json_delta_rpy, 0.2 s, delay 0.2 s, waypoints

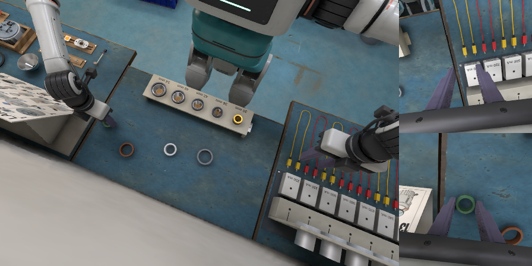R 506 -297 21, 0 0 -100, 0 100 0, 42. L 381 384 163, 0 0 -100, 1 100 0, 43. Base. Camera 600 97 720, -27 -8 -96, -41 91 4

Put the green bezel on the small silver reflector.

{"right": {"position": {"x": 0.0, "y": 0.0, "z": 10.0}, "rotation": {"roll": 0.2, "pitch": 0.1, "yaw": 0.0}, "grip": 0.23}, "left": {"position": {"x": 0.7, "y": -0.7, "z": -0.2}, "rotation": {"roll": 0.0, "pitch": -0.1, "yaw": -0.2}}, "base": {"forward": -0.3, "left": 0.0, "turn_left": 0.0}}
